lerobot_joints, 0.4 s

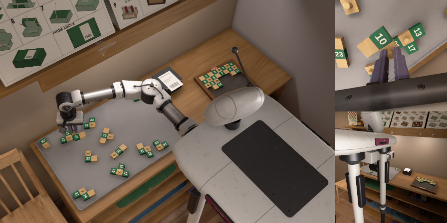R joints 3 98 -89 73 -83 93 -76, 755 341 91, 1 0 -100, 56 83 1, 11. Torso joints 557. Base. Camera -222 616 1593, 44 -37 -82, -62 -78 3
{"j1.pos": 3.3, "j2.pos": 98.1, "j3.pos": -88.9, "j4.pos": 73.0, "j5.pos": -82.8, "j6.pos": 93.0, "j7.pos": -76.2, "grip.pos": 10, "t1.pos": 556.8, "forward.pos": 0.0, "left.pos": 0.0, "turn_left.pos": 0.0}

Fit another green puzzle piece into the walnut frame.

{"j1.pos": 20.0, "j2.pos": 98.9, "j3.pos": -87.3, "j4.pos": 90.3, "j5.pos": -80.7, "j6.pos": 92.9, "j7.pos": -65.6, "grip.pos": 0, "t1.pos": 556.8, "forward.pos": 0.0, "left.pos": -0.1, "turn_left.pos": 0.0}
